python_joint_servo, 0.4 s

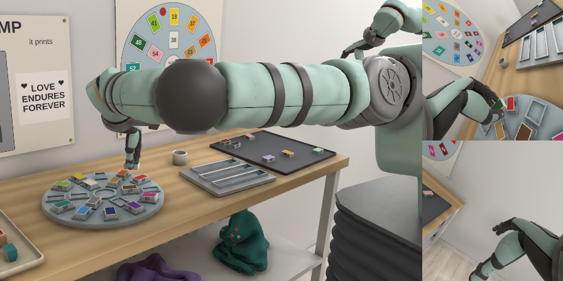R joints 84 90 -52 124 -130 90 -148, 506 -268 1009, 0 0 -100, 100 0 0, 81, tips 13 -10 103, 18 89 104, 3 90 105. L joints -12 93 14 100 131 -53 -26, 454 466 863, 4 -3 -100, -82 57 -5, 14, tips 13 -25 105, 18 -51 106, 3 -52 105. Torso joints 167. Base. Camera -345 805 1199, 79 -53 -31, -54 -84 5
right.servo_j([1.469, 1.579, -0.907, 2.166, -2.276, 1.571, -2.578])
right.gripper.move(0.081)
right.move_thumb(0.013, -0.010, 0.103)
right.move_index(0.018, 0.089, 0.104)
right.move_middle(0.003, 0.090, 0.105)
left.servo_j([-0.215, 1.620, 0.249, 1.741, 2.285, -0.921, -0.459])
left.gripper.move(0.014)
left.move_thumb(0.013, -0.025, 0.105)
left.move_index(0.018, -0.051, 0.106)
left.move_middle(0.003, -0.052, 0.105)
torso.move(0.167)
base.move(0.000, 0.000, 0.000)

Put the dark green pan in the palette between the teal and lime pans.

right.servo_j([1.472, 1.580, -0.907, 2.166, -2.277, 1.574, -2.580])
left.servo_j([-0.255, 1.572, 0.316, 1.483, 2.317, -0.993, -0.475])
left.gripper.move(0.001)
left.move_thumb(0.015, -0.041, 0.100)
left.move_index(0.018, -0.040, 0.102)
left.move_middle(0.003, -0.047, 0.103)
